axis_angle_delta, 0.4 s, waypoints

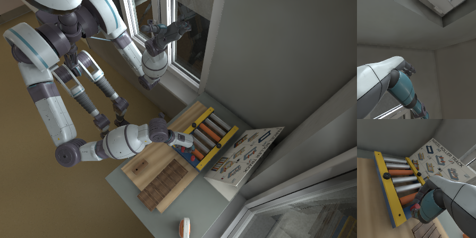R 807 -10 895, 0 -1 -100, 83 56 0, 15, tips 22 40 152, 29 75 155, 6 75 155. L 585 126 1448, 18 -66 73, -78 -55 -30, 119, tips 21 14 152, 30 -130 154, 6 -130 154. Base. Camera 1029 -362 1937, -29 39 -87, 78 62 2

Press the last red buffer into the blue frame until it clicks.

right position: -2.0 -0.5 7.2; rotation: 0.32 -0.95 0.01 4.4; gripper: 4.2; thumb: 0.0 -1.4 0.1; index: 0.0 1.5 0.0; middle: 0.0 1.5 0.0
left position: 0.0 0.0 0.0; thumb: 0.0 0.0 0.0; index: 0.0 0.0 0.0; middle: 0.0 0.0 0.0
base: 0.0 0.0 0.0
